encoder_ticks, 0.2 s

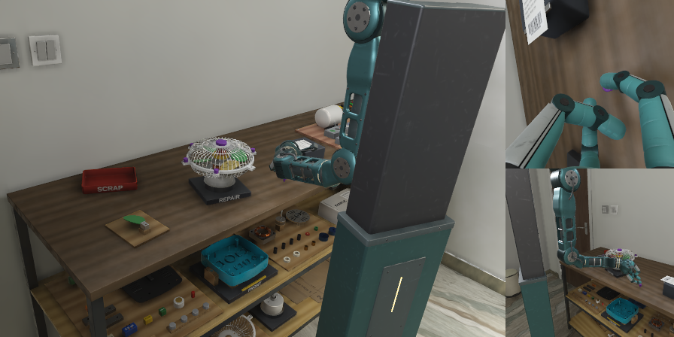R joints -14 -9 83 -102 -47 -66, 481 -59 885, 64 -36 -67, -55 40 -74, 34, tips 0 29 107, 20 12 152, -21 12 153. Torso joints 804. Base. Camera -706 627 1530, 81 -38 -44, -39 -92 7
1891,1941,2991,886,1509,1293,34,0,29,107,20,12,152,-21,12,153,804,0,0,2048

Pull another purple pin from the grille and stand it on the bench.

1891,1939,3003,888,1510,1289,15,0,-13,150,17,10,152,-17,10,153,804,0,0,2048
